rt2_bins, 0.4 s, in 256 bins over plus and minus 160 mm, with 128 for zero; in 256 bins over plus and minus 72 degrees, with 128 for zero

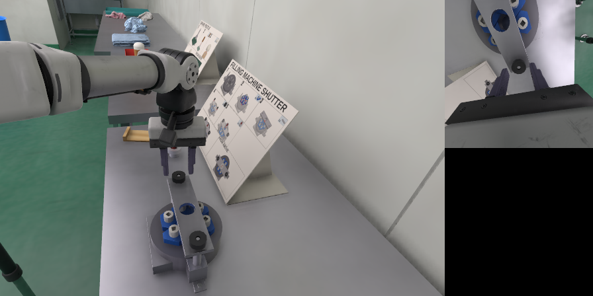R 705 235 136, 1 0 -100, -93 -37 0, 44. Base. Camera 858 -194 503, -11 82 -56, 98 19 8

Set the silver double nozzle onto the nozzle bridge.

0 117 146 141 129 123 151 112 128 128 128
